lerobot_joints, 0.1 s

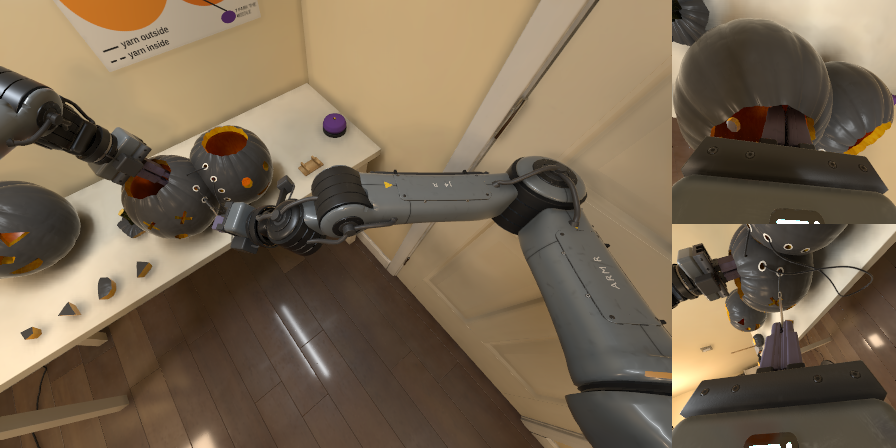R joints 80 23 -84 111 -38 -31 -2, 500 146 179, 48 71 -52, -10 -55 -83, 2. L joints 109 29 -127 54 -58 43 -20, 678 283 145, 13 -33 -94, 55 -76 34, 8. Torso joints 438. Base. Camera 221 -15 631, 45 -11 -89, -24 -97 0
{"right_j1.pos": 80.0, "right_j2.pos": 22.5, "right_j3.pos": -83.8, "right_j4.pos": 110.7, "right_j5.pos": -37.7, "right_j6.pos": -31.4, "right_j7.pos": -1.9, "right_grip.pos": 2, "left_j1.pos": 109.1, "left_j2.pos": 28.7, "left_j3.pos": -126.9, "left_j4.pos": 54.4, "left_j5.pos": -57.6, "left_j6.pos": 42.7, "left_j7.pos": -19.8, "left_grip.pos": 8, "t1.pos": 438.1, "forward.pos": 0.0, "left.pos": 0.0, "turn_left.pos": 0.0}

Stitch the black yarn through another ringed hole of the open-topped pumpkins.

{"right_j1.pos": 87.0, "right_j2.pos": 23.5, "right_j3.pos": -80.4, "right_j4.pos": 112.8, "right_j5.pos": -51.3, "right_j6.pos": -21.8, "right_j7.pos": 3.3, "right_grip.pos": 0, "left_j1.pos": 109.1, "left_j2.pos": 28.5, "left_j3.pos": -127.0, "left_j4.pos": 54.1, "left_j5.pos": -57.6, "left_j6.pos": 42.9, "left_j7.pos": -19.8, "left_grip.pos": 9, "t1.pos": 438.2, "forward.pos": 0.0, "left.pos": -0.1, "turn_left.pos": 0.0}
